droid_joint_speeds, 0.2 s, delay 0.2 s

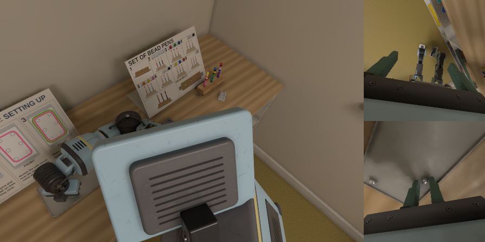R joints 109 29 -74 86 -103 98 -43, 583 -162 805, 1 0 -100, -99 -12 -1, 22. L joints 152 38 -78 124 125 -100 92, 340 135 1044, 0 0 -100, 0 -100 0, 110. Torso joints 309. Base. Camera 217 66 1741, -4 -55 -83, -100 -5 8

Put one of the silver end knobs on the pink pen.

[0.00, -0.01, 0.00, -0.03, 0.01, 0.01, -0.01, 0.80, 0.00, 0.00, 0.00, 0.00, 0.00, 0.00, 0.00, 0.00, 0.000, 0.000, 0.000, 0.00]
